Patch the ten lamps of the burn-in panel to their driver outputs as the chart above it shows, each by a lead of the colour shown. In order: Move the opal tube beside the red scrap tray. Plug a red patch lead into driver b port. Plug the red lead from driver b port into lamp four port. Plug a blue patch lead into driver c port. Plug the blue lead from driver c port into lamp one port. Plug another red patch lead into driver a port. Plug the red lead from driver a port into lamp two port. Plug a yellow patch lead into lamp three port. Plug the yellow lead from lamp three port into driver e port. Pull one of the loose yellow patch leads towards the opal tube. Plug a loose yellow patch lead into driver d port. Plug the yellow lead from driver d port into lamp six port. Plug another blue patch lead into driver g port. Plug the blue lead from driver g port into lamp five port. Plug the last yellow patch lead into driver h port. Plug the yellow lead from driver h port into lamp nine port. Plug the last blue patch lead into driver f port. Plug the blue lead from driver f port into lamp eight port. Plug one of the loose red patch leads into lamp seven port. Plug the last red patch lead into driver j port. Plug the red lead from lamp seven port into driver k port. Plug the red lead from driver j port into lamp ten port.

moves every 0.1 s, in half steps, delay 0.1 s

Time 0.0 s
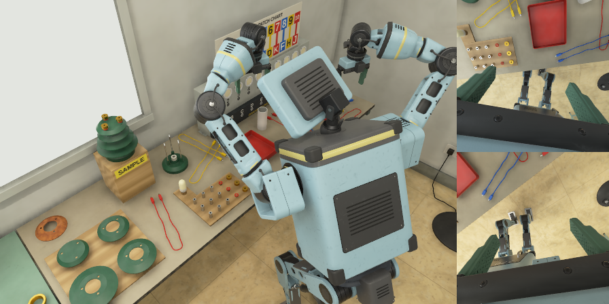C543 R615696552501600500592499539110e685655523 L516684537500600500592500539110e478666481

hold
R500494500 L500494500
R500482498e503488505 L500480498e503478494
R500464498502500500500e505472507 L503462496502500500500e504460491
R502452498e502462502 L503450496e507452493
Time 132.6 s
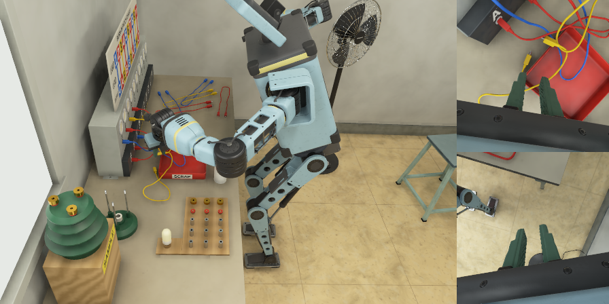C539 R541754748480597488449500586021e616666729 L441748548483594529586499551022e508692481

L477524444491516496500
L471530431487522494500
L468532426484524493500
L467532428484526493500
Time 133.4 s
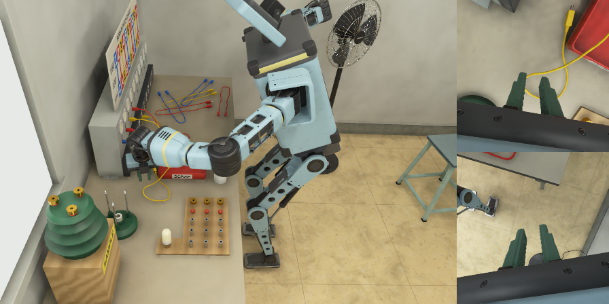C539 R541754748480597488449500586021e616666729 L430759521496599516597500525022e503694485

L492504486
L498502497498500501500
hold
hold
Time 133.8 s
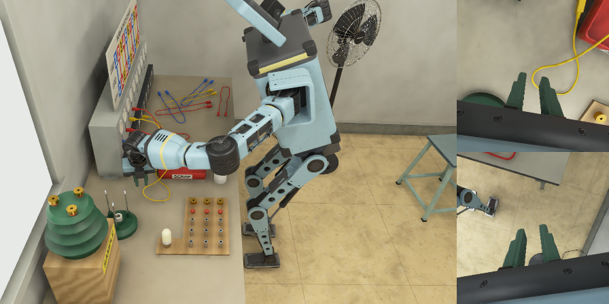C539 R541754748480597488449500586021e616666729 L429760518497599514598500521022e502694486

L502520499
L503540501
L503548501
L501544502
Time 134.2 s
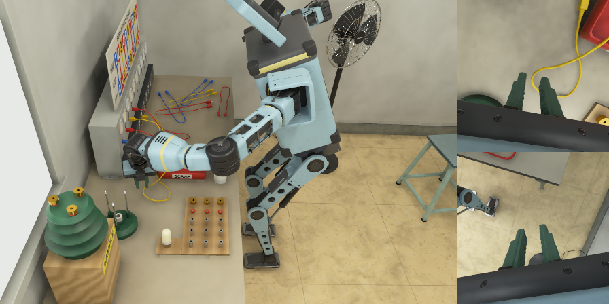C539 R541754748480597488449500586021e616666729 L429764518497599513598500522022e502696486

L501534502
L500522500
L500512500
hold
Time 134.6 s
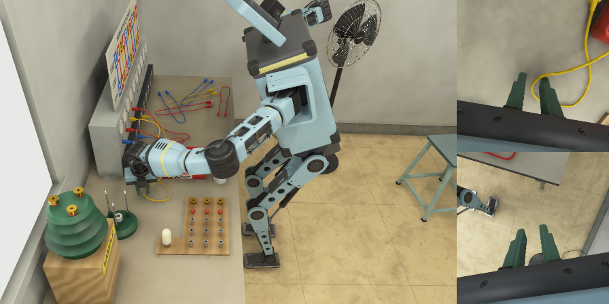C539 R541754748480597488449500586021e616666729 L429772518497599513598500522022e502699487

hold
hold
L500500500499500498478
hold
hold
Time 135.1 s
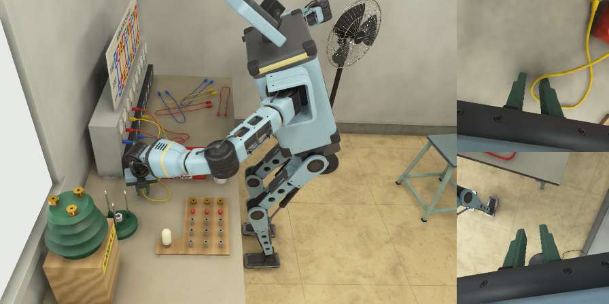C539 R541754748480597488449500586021e616666729 L429773518497599513598500522018e501699487

hold
hold
hold
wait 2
L500478500
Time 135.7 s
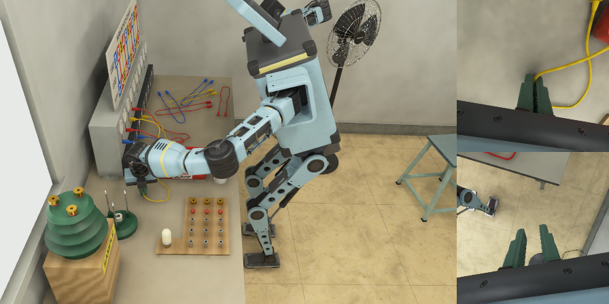C539 R541754748480597488449500586021e616666729 L429773518497599513598500522003e501699488

L502452499501500502500
L504424500
L509408499e512458481
L515400498e513454480
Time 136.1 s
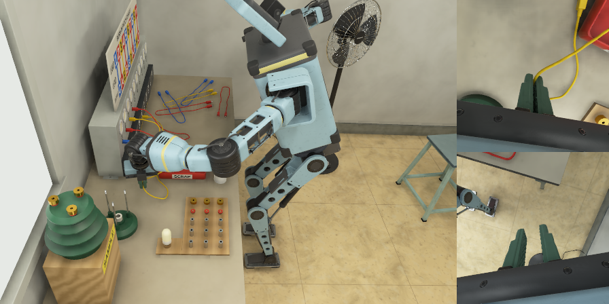C539 R541754748480597488449500586021e616666729 L430763518496599514598501522003e503696485

L521402499e514458482
L522402498
L525402499
L526402500
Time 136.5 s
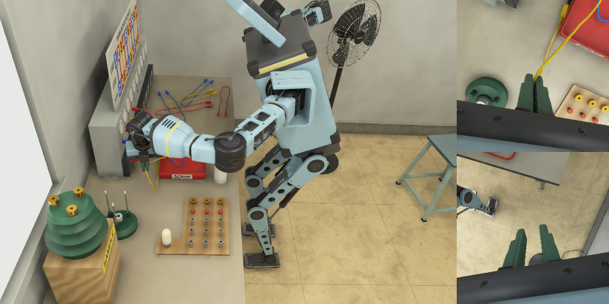C539 R541754748480597488449500586021e616666728 L434741518496599514598501522003e507686481

L525402503
L525402506
L522402510
L519404516e494464506
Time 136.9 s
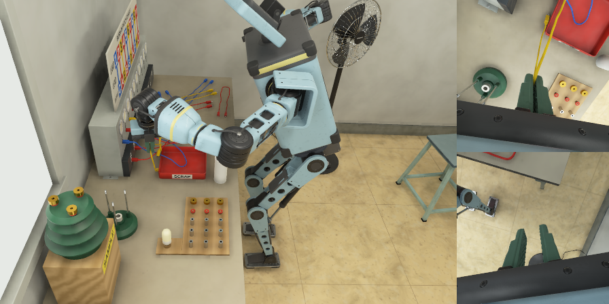C539 R541754748479597488449500586021e616666728 L440720518496599514598501522003e510680479

L519404523e494456509
L519404526e487462513
L517406527e483464518
L514418527e483464518
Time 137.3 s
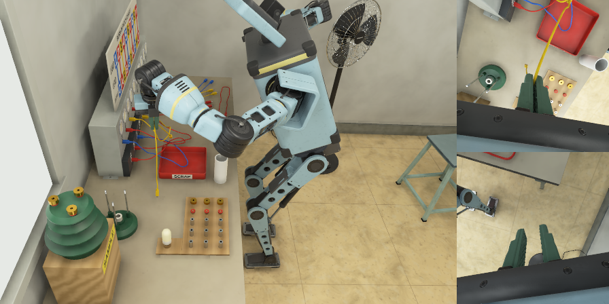C539 R541754748480597488449500586021e616666728 L445696524496599514598500522003e508671480

Re499496503 L511428521e493452516
L508454516e496464512
L506466510e496476509
L503480505e499484506
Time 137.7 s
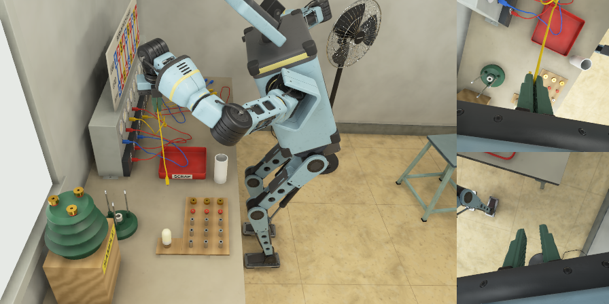C539 R541754748480597488449500586021e616666729 L447683528497599514598500522003e506663484

Le501492502
hold
hold
hold
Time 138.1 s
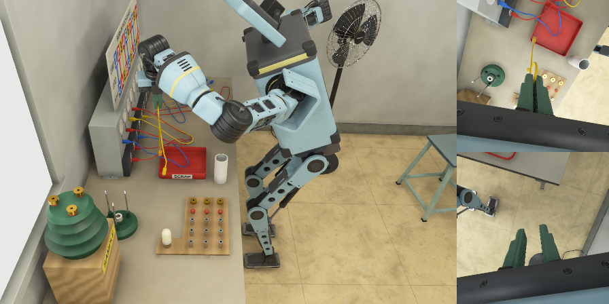C539 R541754748480597488449500586021e616666729 L447681529497599514598500521003e506661484

hold
hold
hold
hold
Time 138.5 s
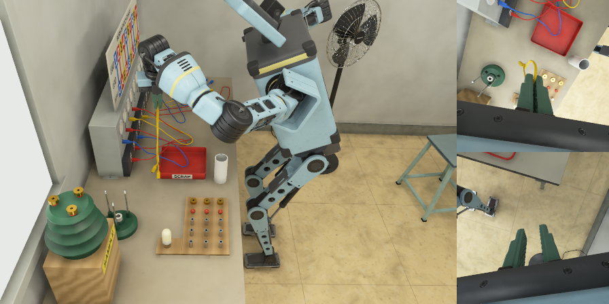C539 R541754748480597488449500586021e616666729 L447681528497599514598500521003e507661484

hold
hold
hold
hold
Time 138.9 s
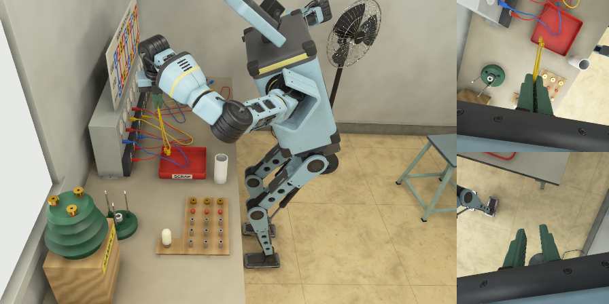C539 R541754748480597488449500586021e616666729 L447681529497599514598500521003e507661484

hold
hold
B500499500
B499497500
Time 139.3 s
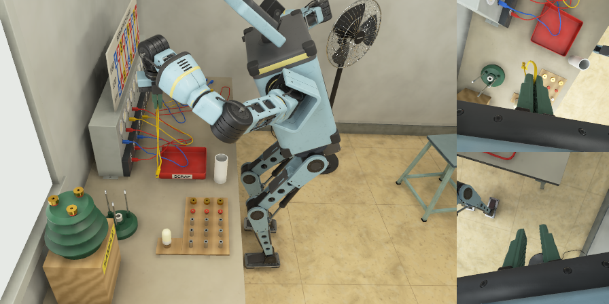C539 R541754748480597488449500586021e616666729 L447681528497599514598500521003e507661484

B498494500
B497490500
B497486500
B496482500
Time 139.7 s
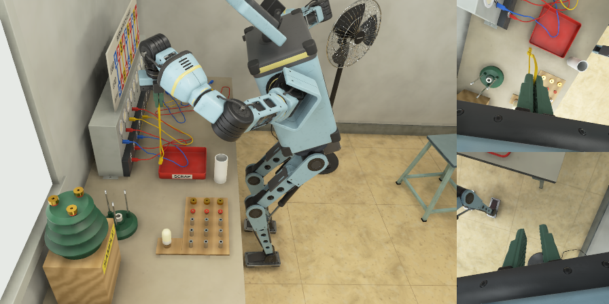C539 R542754751480597488449500586021e617666731 L448681532497599514598500522003e507661487

B495479499
B494476499
B493474500
B492471500
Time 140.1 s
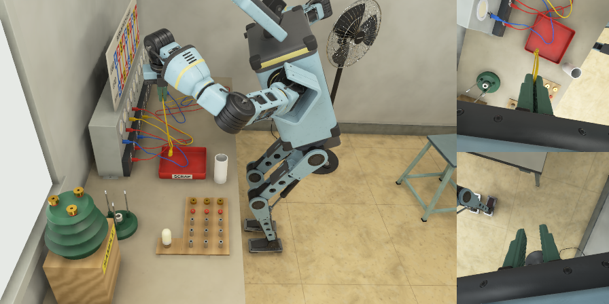C539 R544754760480597488449500586021e619666740 L450681540497599514598500521003e509661496

B492469499
B492467499
B491465500
B490463500
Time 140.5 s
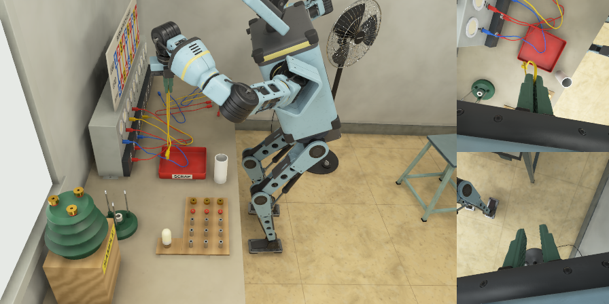C539 R548754773479597488450500586021e623666754 L453681554497599514598500521003e512661509

B490463499
B490462499
B491462499
B491462500
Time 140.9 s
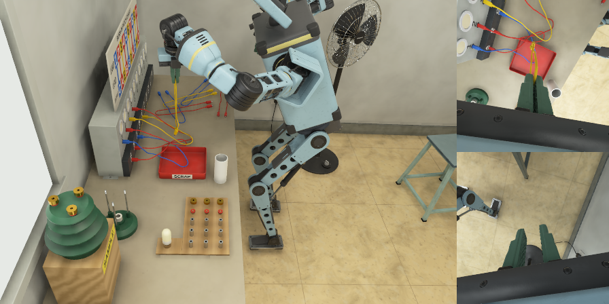C539 R553754792479597488450500586021e627666770 L458681573497599514598500521003e516661526

B490463500
B490464499
B491465499
B492466499
